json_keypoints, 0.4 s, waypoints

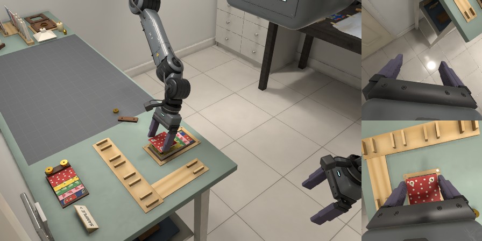R 319 -178 58, 44 0 -90, 0 -100 0, 81. L 199 347 173, 36 -32 -88, -69 -73 -1, 94. Base. Camera 730 524 830, -45 -62 -64, -80 60 -2
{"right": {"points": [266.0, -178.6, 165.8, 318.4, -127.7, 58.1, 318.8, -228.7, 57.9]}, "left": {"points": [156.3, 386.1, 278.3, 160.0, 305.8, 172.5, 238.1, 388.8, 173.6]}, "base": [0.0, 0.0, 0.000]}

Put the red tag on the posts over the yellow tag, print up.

{"right": {"points": [265.3, -178.1, 162.4, 317.7, -131.1, 54.7, 318.2, -224.1, 54.5]}, "left": {"points": [156.1, 386.5, 278.4, 159.7, 306.2, 172.7, 237.8, 389.2, 173.7]}, "base": [0.0, -0.2, 0.000]}
